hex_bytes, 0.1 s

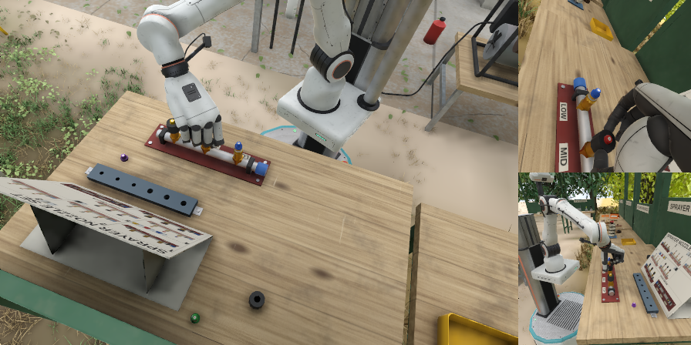R -90 678 555, -1 100 0, 60 0 -80, 17, tips 24 38 154, 25 92 156, 9 62 105, -14 57 94, -30 56 84. Camera 767, 8 83 55, 100 -9 0

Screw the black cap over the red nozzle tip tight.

800801800800800800E188018197FA800800800800800800800800800800800800
